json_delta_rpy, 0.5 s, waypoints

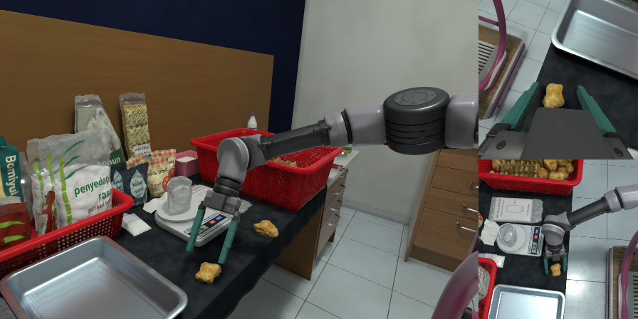R 71 665 72, -56 -7 -83, -22 97 7, 72. Camera -331 322 472, 79 52 -31, 56 -82 5

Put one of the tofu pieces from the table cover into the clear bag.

{"arm": {"position": {"x": -3.5, "y": -3.1, "z": -5.1}, "rotation": {"roll": 1.0, "pitch": -0.5, "yaw": 3.8}}}
